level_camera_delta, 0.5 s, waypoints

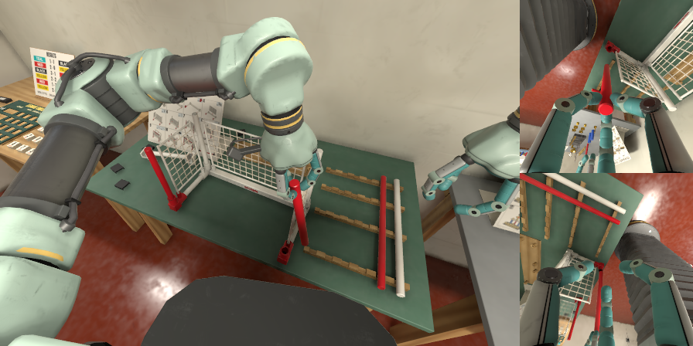R 350 321 250, -15 99 1, -48 -6 -87, 44, tips 0 -30 146, 26 15 146, -26 15 147. L 70 329 278, 23 97 0, -54 13 83, 14, tips 0 15 145, 13 -8 146, -13 -7 146. Base. Head 8 46. Camera 715, 0 72 69, 100 0 0

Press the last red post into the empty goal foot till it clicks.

R529494500497508484499i500500500m500500500 L506551508500501526503t500476485i469518475m530517476 B500500500
